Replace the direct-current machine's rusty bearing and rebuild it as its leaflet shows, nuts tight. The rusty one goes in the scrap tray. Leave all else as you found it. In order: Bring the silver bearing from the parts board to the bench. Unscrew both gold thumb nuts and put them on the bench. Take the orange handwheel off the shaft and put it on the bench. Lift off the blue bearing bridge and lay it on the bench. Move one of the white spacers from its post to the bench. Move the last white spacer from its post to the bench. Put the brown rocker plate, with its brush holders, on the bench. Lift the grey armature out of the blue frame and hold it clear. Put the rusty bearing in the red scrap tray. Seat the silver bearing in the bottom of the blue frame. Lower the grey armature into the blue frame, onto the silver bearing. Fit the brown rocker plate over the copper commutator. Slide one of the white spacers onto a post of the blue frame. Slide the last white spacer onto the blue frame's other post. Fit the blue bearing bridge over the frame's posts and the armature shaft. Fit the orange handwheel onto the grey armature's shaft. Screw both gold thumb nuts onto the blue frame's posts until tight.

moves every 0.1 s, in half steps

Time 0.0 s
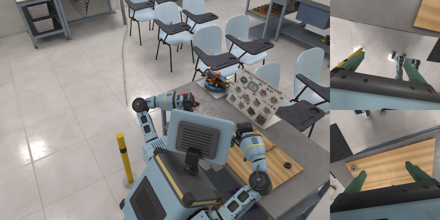C542 R593803488500600500455500589110e596761412 L521804550499600500546500411110e445761555

R500500500500500500460
R505504495500500500460
R511510485500500500460
R524520470500500500468
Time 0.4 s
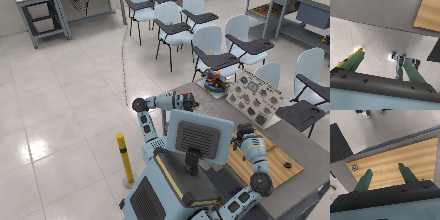C542 R594804486500600500455500589074e597762410 L521804550499600500546500411110e445761555

R538530452
R547540439
R554546432
R555546427
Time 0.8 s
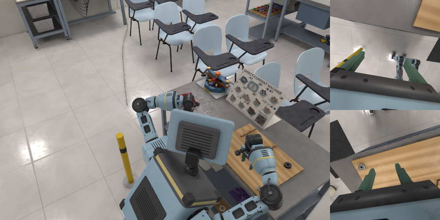C542 R606814472500600500455500589056e605767397 L521804550499600500546500411110e445761555

R555546427e527522426
R555548427e522520427
R555546427
R552546432
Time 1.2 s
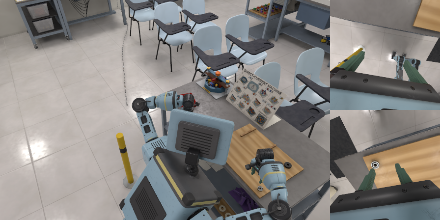C542 R618824455500600501455499589056e611772380 L521804550499600500546500411110e445761555

R542542445
R527536465
R511530485
R503520497
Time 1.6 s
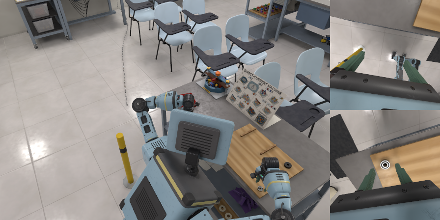C542 R623832449500600500455500589056e612777373 L521804550499600500546500411110e445761555

R502510500
hold
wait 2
R498506500
R499512502
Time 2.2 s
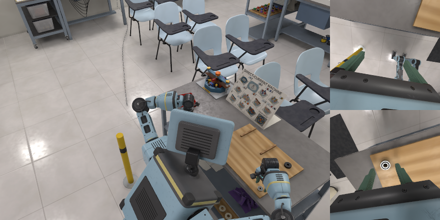C542 R623833449500600500455500589056e613778373 L521804550499600500546500411110e445761555

R499524502
R499530502
R500526500
R500518500
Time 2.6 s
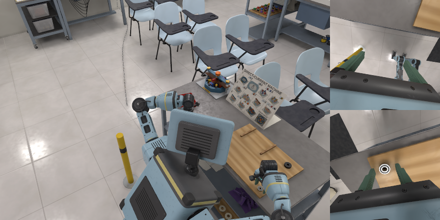C542 R623838449500600500455500589056e613781373 L521804550499600500546500411110e445761555

R500508500
hold
R500500500500500500464
hold
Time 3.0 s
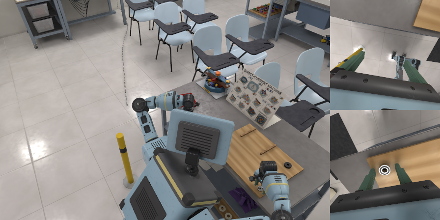C542 R622840449500600500455500589055e613781373 L521804550499600500546500411110e445761555

hold
hold
R500498500
R500486498
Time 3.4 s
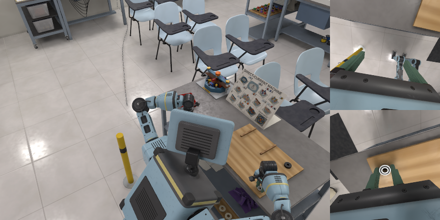C542 R622839449500600500455500589031e613781373 L521804550499600500546500411110e445761555

R497472495500502500500e495480497 Le500500500
R490456484500514500500e494472483
R482444469500526500500e491466471
R476440460500532500500e489464462
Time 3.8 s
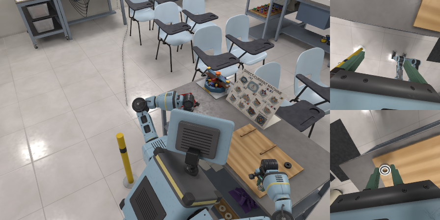C542 R621832447500600500461500592031e612776369 L521804550499600500546500411110e445761555

R475440455498536500500e488470460
R475442455498538500500
R473444455500536500500
R473444457500536500500
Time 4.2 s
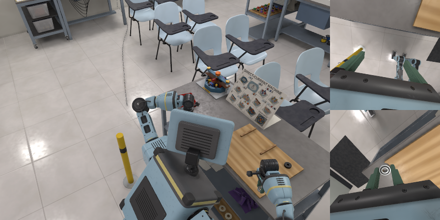C542 R615819437500600500488500599031e609770359 L521804550499600500546500411110e445761555

R475444457500536500500
R475442457500536502500
R473442455499538502500
R473444455498536500500
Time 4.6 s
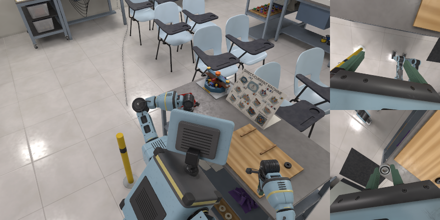C542 R609805426500600500520500598031e605765350 L521804550499600500546500411110e445761555

R476446459500534500500e484488469
R482458467500528500500e491496478
R489472478500522500500e490492486
R496486491500534500500e494494493
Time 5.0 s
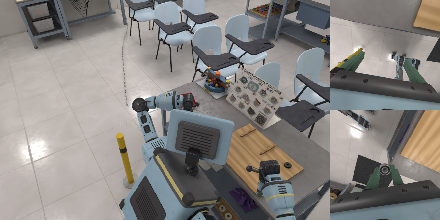C542 R604795418500600500541500591031e602762345 L521804550499600500546500411110e445761555

R498496499498554500500e502504501
R500500500500578500500
R500502500500596500500
R500500500500602500500
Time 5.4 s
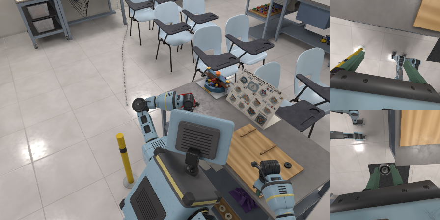C542 R604795418500600500584500555031e602762345 L521804550499600500546500411110e445761555

R500498500500604500500e498494499
R500500500501604498500
R500502500500604498500
R500500500500602500500e500502502
